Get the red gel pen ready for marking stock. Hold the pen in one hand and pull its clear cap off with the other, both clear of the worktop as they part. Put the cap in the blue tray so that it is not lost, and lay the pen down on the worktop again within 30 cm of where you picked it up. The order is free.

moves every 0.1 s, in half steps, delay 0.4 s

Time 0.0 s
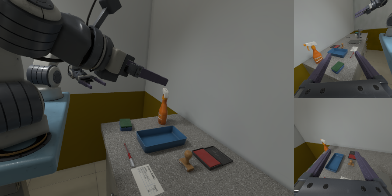C519 R506516337568531566565518426080e413457331 L438553439579513440439506421080e388474459

hold
R499502502498498499500 L504502499501502502500
R499508504498496501500 L512508495505504505500
R499518510494492500500 L530516489510510511500
R497530518489486501500 L548528482516518519500
R498540524485480502500 L567536474520522524500
R497548528483478502492 L579544467526526528491
R496554532481476501500 L592548458528526528500
R495556534481476501493 L601550448530526529492
R495558534482476499500 L604550437528526526500
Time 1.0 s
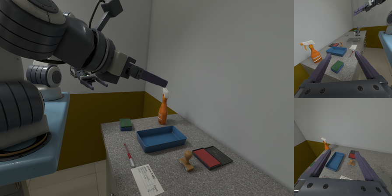C519 R506519339566533568567516428080e414457330 L442555438575520437435506424080e392473457

R495560534482476499493 L603550426529524524493
R495560534480476499500 L599550417525522521500
R497562534480476499494 L593550409524520519492
R497562534480476497500 L585550400523518516500
R497562534482476497493 L576552394521516516492
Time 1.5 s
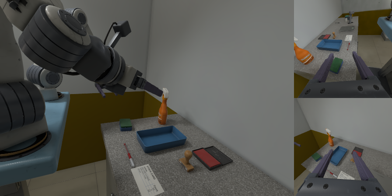C519 R505529345554542573578508438065e420456325 L460565430557544430421504439063e410470448

R495562534483476495500 L567554388519514513500
R495560534481476495493 L558554383519512513493
R496560536481476495500 L549556379518512511500
R497560534481476495500 L537560375518512511497
R498556532483476495500 L527564385516510509500
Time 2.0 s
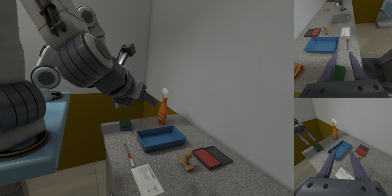C519 R505541352543551575587499450045e429456321 L478575412539562432413502451040e425470435

R497552528485478494500 L517568397514508508500
R498540522487482494500 L509562422511506505500
R498530516491488495497 L503552449508504502500
R499518510494492498497 L501536473506502502500
L499520489
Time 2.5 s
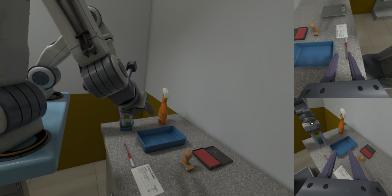C519 R504553358533559574594491466038e440457320 L488586388528573437409500459030e438474420

hold
hold
hold
hold
hold
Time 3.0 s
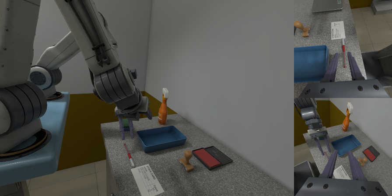C519 R504559362528563573596487475035e445458320 L489595378524577441408500462030e445479413

L502516494
L503532488
L505554481500502500500
L506564477
L506560477
L505550481
L504532486
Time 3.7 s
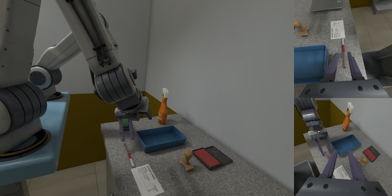C519 R504559362527563573596487475035e445458320 L489597377524577441408500462030e447480412

L504520493
hold
L501504498
hold
L500500500500500500470
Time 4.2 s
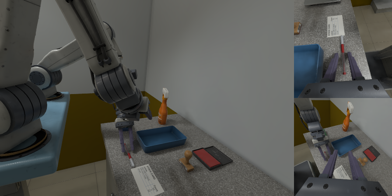C519 R504559362527563573596487475035e445458320 L490608373524577441407500463030e454489410

hold
hold
hold
hold
R499504502499496498500 L500494500
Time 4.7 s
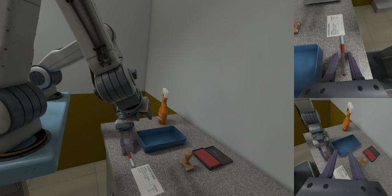C519 R504559362527563573596487475035e445458320 L490609373524577441407500462019e455490410

R501510504495492497500 L500484500
R504522509489484493500 L503460503501502498500
R504534516484478491500 L508434510502504492500
R507544520480472489500 L520412526506508485500
R508552525478470488500 L532402544511514476500
R509556527479468486500 L545410564514518471500
R509556529479468486500 L555426579515520467500
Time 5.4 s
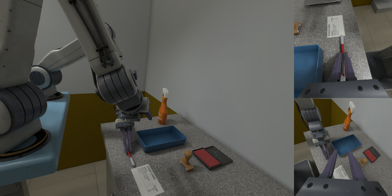C519 R504560362526564572597485479035e447459320 L490607373524577441407500463009e453488410

R507552529481470485500 L559448582513520466500
R507546527485472486500 L556466577513518468500
R505534520489478489500 L542480559509514475500
R504522516492484492500 L528490541507510483500
R502512509 L517496523
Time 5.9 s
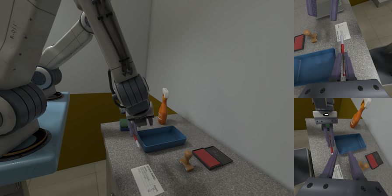C519 R506570367517572567597475501035e456462323 L497590382530577443406517472009e443477414

L508498510502502494500
hold
hold
hold
hold
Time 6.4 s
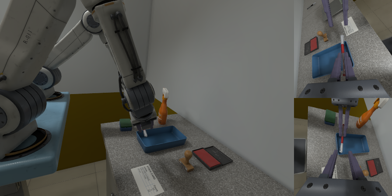C519 R507577371513576564594469517035e462464327 L505586393537575445407533482009e442477419

R500510508
R502522517
R502536530
R505544536498500499500
R505542536
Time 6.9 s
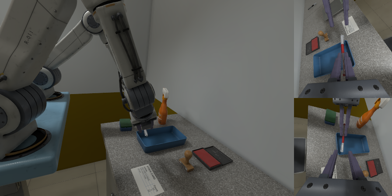C519 R507577371513576563593469518035e462465327 L505586393538574445408534482009e442477420

R504536530
R503524521500500500500
R501516513
hold
hold
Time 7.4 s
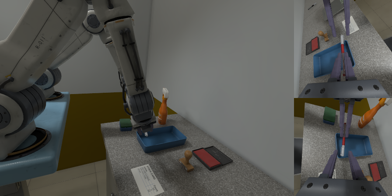C519 R507584377513577563593469518035e468468331 L505586393538574445408534482009e442477419

hold
R499500502500500500465
hold
R500500500
hold
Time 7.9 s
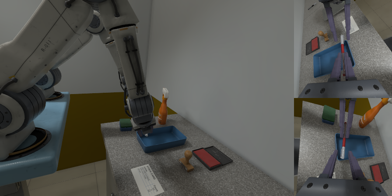C519 R508587379513577563593469518035e471470333 L505586393538574445408534482009e442477419

L500498500500502500500
R501500498
R502500494
R505500483
R507500467
R512502449
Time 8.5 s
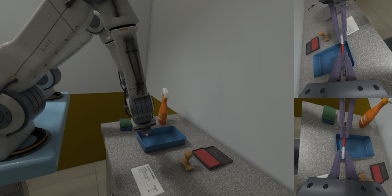C519 R508587379513576563593469518012e471470333 L505586393538574445408534482009e442477420

R512502441
R510502447 L500500500
R507502458
R504500476
R503500488
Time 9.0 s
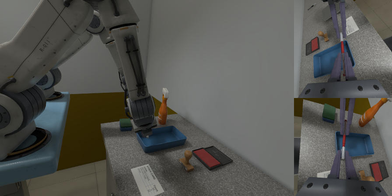C519 R509587375513576563593469518012e472470330 L505586393538574445408534483009e442477420

hold
R501500498
L500500500
hold
hold
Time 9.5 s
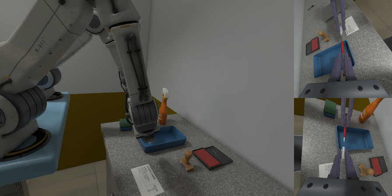C519 R510587368513576563593469518012e473471326 L505586393538574445408534483009e442477420

R504500507499502502500 L491500502499496502500
R509498519500506506500 L480502505498492506500
R521498539501512513500 L458504509496484514500
R532496558502518517500 L437506512493478519500
R540498575503522521500 L419510516492474523500
R546498585502526523500 L408516519489470524500
R545504587504526524500 L408522519487470525500
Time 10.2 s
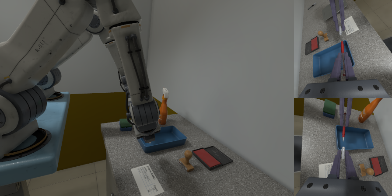C519 R511587368513577563594470517012e473471326 L504586393538574445408533481009e441477420

R544510582506528524500 L413528516487468525500
R535518569506526524500 L426536513485470525500
R527526553506526522500 L442542509486472523500
R517526536506520518500 L461538506489476518500
R511524520505516514500 L478532504492482514500
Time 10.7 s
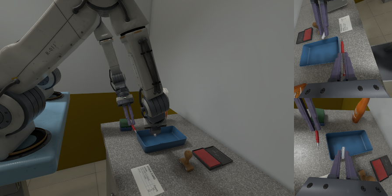C519 R518587382511578562599484503012e475474334 L489588397537576447409519464009e436473422

L489520501
hold
hold
R500500500
hold
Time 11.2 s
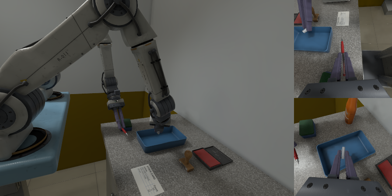C519 R523591392510577563599498488012e481480340 L479595399536577447415502447009e438475426

L500500500
R499502502 L500502500
R500516506 L503514497
R501534513 L504528493
R501558519 L507546488
R502574523 L508558486
R501572521 L507556488
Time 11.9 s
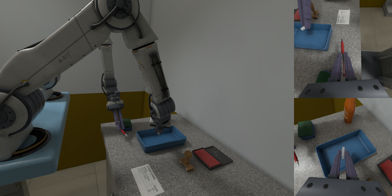C519 R524592393510577564599500486012e481481341 L478597399535577447417500445009e439476426

R501560519 L507548489
R501540513 L506532493
R500524508 L503518495
hold
R499504502500500500514 L501504498498500499519
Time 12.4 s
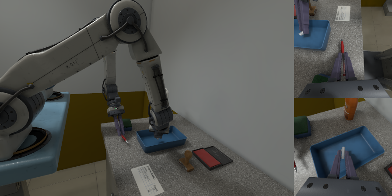C519 R524602396509577564599500486012e487488345 L479605397535577447417500445009e446483427

hold
R500500500
hold
L500498500
R501494498 L499494502
